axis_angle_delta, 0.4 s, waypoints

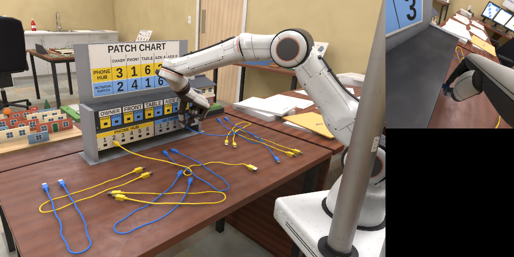R 645 347 77, 21 10 -97, 37 -93 -1, 2, tips 21 47 178, 23 76 178, 9 64 89, -14 62 79, -32 60 72. Base. Camera -505 655 508, 90 -26 -36, -27 -96 2

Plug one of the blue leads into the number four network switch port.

position: -0.5 -0.2 0.0; rotation: 0.12 -0.23 -0.97 0.8; gripper: 0.0; thumb: 0.5 2.2 -0.7; index: 0.4 -2.1 -0.9; middle: 0.0 0.0 0.0; ring: 0.0 0.0 0.0; little: 0.1 0.0 0.0
base: 0.0 0.0 0.0
